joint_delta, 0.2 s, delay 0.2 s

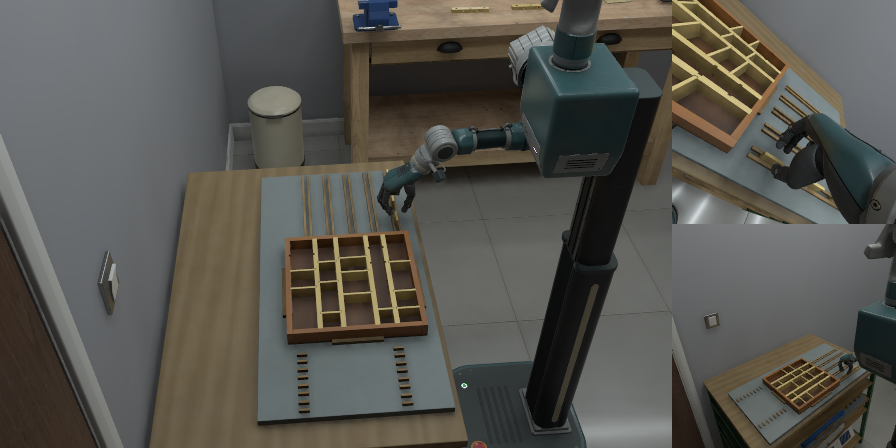R joints -29 21 3 125 12 -58 12, 346 -227 892, 1 0 -100, 100 0 1, 23, tips 15 28 125, 23 65 126, 6 66 125, -10 41 66, -21 40 59. Torso joints 864. Base. Camera 574 1251 2147, -3 -75 -66, -100 6 -2

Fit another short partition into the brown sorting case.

R503492491467491531495489t500507500i500495500m500495500r500500500l500500500 B500500500
